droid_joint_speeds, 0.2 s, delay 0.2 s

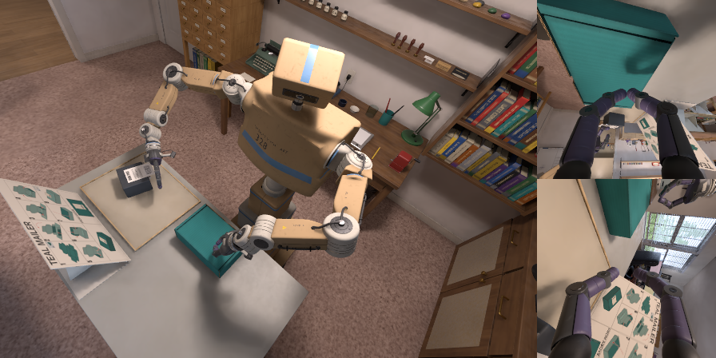R joints 59 75 -92 96 -2 33 56, 440 -302 1040, 48 80 -36, 11 35 93, 20, tips 0 -19 146, 0 18 147. L joints 99 22 -110 89 -43 14 -3, 456 60 1039, 9 -49 -87, 97 24 -3, 0, tips 0 9 147, 0 -7 147. Torso joints 612. Base. Camera 688 321 1932, -54 -29 -79, -63 76 15

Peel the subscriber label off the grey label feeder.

[-1.01, 0.10, -0.03, -0.49, 1.74, 0.41, 0.67, 0.84, 0.000, 0.000, 0.000, 0.000, 0.000, 0.000, 0.01, -0.03, -0.01, 0.00, -0.02, -0.03, 0.00, 1.00, 0.000, -0.055, -0.026, 0.000, 0.080, -0.045, 0.000, 0.000, 0.000, 0.00]
